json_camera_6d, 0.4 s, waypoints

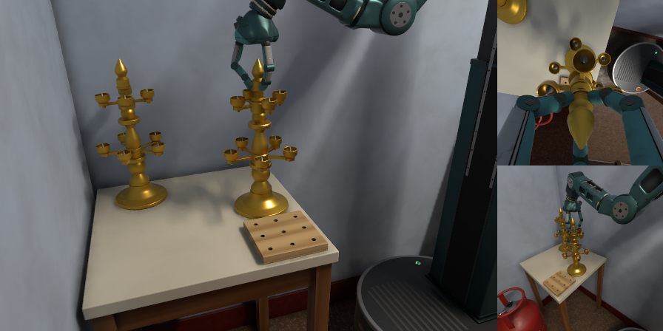R 22 -197 921, 3 91 40, 100 -2 -4, 24, tips 0 -18 151, 18 10 151, -18 11 151. Base. Camera 1252, -3 -91 -41
{"arm": {"position": [0.022, -0.197, 0.921], "rotation": [0.034, -0.404, 0.914, 0.999, -0.016, -0.044], "gripper": 0.024, "thumb": [0.000, -0.018, 0.151], "index": [0.018, 0.010, 0.151], "middle": [-0.018, 0.011, 0.151]}, "base": [0.000, 0.000, 0.000]}

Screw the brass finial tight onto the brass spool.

{"arm": {"position": [0.024, -0.201, 0.920], "rotation": [0.038, -0.406, 0.913, 0.999, -0.014, -0.048], "gripper": 0.010, "thumb": [0.000, -0.017, 0.150], "index": [0.014, 0.008, 0.149], "middle": [-0.015, 0.008, 0.150]}, "base": [0.000, 0.000, 0.000]}
